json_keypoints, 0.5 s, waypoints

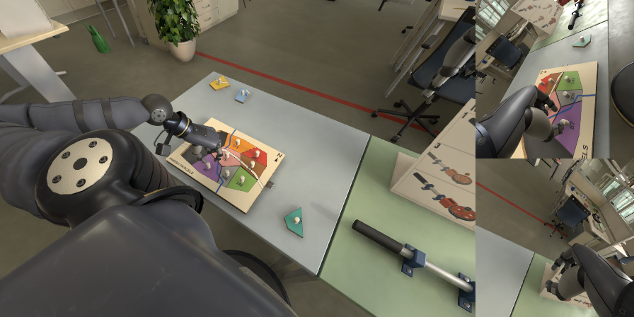R 610 13 332, 0 0 -100, 100 0 0, 12, tips 15 28 124, 16 66 126, 6 43 74, -10 40 66, -21 39 60. L 277 356 63, -2 1 -100, -78 62 2, 13, tips 15 -27 124, 15 -66 125, 7 -44 72, -10 -40 66, -22 -40 58. Base. Head 45 55. Camera 100 51 556, 40 41 -82, 71 -70 0
{"right": {"points": [610.2, 13.0, 451.7, 594.2, 13.0, 331.7, 626.1, 13.0, 331.7], "thumb": [15.1, 27.6, 124.1], "index": [15.6, 65.5, 125.8], "middle": [6.3, 43.5, 74.3], "ring": [-9.9, 40.4, 65.8], "little": [-21.3, 39.0, 59.6]}, "left": {"points": [279.4, 354.7, 183.2, 264.5, 366.1, 63.6, 290.1, 345.7, 62.9], "thumb": [15.2, -27.3, 124.0], "index": [15.2, -66.2, 125.2], "middle": [6.6, -44.0, 71.9], "ring": [-10.2, -40.2, 66.0], "little": [-21.8, -40.1, 58.4]}, "base": [0.0, 0.0, 0.000], "head": [0.789, 0.962]}

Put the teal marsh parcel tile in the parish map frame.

{"right": {"points": [610.6, 12.8, 451.4, 594.5, 12.8, 331.5, 626.5, 12.8, 331.4], "thumb": [15.2, 27.2, 125.0], "index": [15.5, 65.5, 125.8], "middle": [6.3, 43.5, 74.4], "ring": [-9.9, 40.5, 65.8], "little": [-21.0, 39.0, 59.7]}, "left": {"points": [375.0, 225.3, 191.2, 363.0, 238.3, 71.3, 384.4, 213.3, 71.0], "thumb": [15.3, -27.1, 124.0], "index": [15.2, -66.0, 125.1], "middle": [6.6, -43.9, 74.2], "ring": [-10.2, -40.3, 65.8], "little": [-21.0, -39.1, 59.3]}}
